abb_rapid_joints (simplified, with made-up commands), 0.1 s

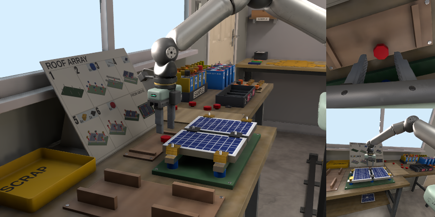R joints 75 56 33 75 -32 58 -115, 391 -525 876, 0 0 -100, -98 20 0, 46. Torso joints 532. Base. Camera 1302 -129 1197, -88 -39 -26, -40 92 -1
MoveAbsJ [75.1,56.5,32.8,75.3,-32.2,57.6,-115.3], v10, fine, tool0;
g_MoveTo 46.4;
Set_torso [532.3];
Set_base [0.0,0.0,0.0];

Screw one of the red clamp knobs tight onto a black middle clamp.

MoveAbsJ [75.2,56.6,32.7,75.5,-32.3,57.3,-115.2], v10, fine, tool0;
Set_base [0.2,0.0,0.0];
